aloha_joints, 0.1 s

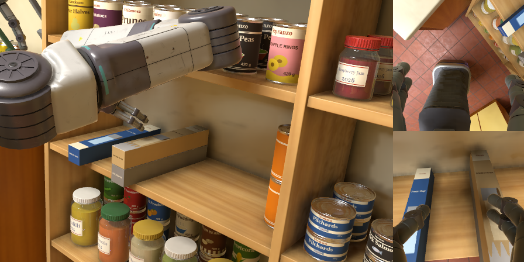R joints 131 58 -120 116 -134 92 16, 614 -386 941, 55 -61 -57, -74 -68 1, 80, tips 0 -49 145, 12 48 147, -12 48 147. L joints 154 1 -115 79 144 -84 153, 563 -62 1122, 0 0 -100, 0 -100 0, 126, tips 0 75 145, 12 -74 147, -12 -74 147. Torso joints 167. Camera -490 -423 1279, 94 -12 -31, -10 -99 9
[2.681, 0.011, -2.012, 1.373, 2.517, -1.462, 2.668, 1.00, 0.000, 0.075, 0.145, 0.012, -0.074, 0.147, -0.012, -0.074, 0.147, 2.284, 1.006, -2.102, 2.023, -2.330, 1.606, 0.273, 0.63, 0.000, -0.049, 0.145, 0.012, 0.048, 0.147, -0.012, 0.048, 0.147, 0.167]

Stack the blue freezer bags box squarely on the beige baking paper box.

[2.681, 0.011, -2.011, 1.375, 2.517, -1.460, 2.670, 1.00, 0.000, 0.075, 0.145, 0.012, -0.074, 0.147, -0.012, -0.074, 0.147, 2.204, 0.867, -2.068, 1.883, -2.313, 1.561, 0.297, 0.64, 0.000, -0.049, 0.145, 0.012, 0.047, 0.147, -0.012, 0.048, 0.147, 0.168]
